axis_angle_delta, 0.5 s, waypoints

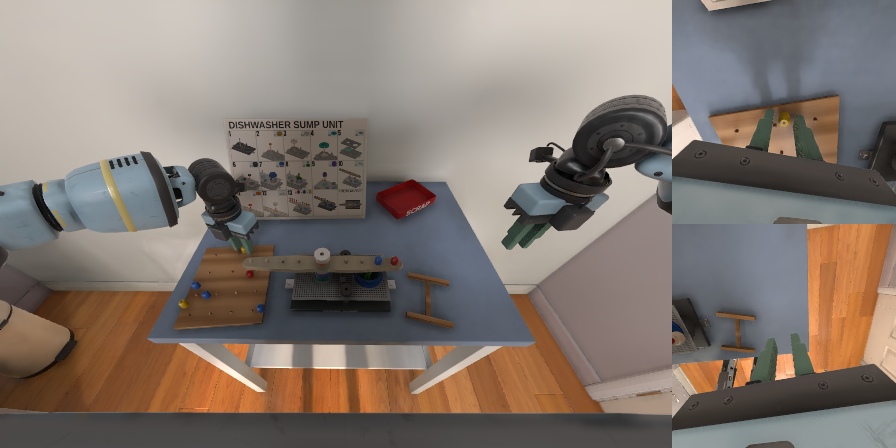R 448 -342 162, 0 0 -100, 11 -99 0, 21. L 542 244 24, 0 0 -100, -33 -94 0, 28. Base. Head 0 46. Camera 178 0 489, 69 0 -72, 0 -100 0

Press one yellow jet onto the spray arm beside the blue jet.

right position: 0.0 0.0 0.0
left position: 0.0 0.0 0.0; rotation: -0.13 -0.99 0.07 0.1; gripper: 0.9
base: 0.0 0.0 0.0
head: -0.1 -0.1
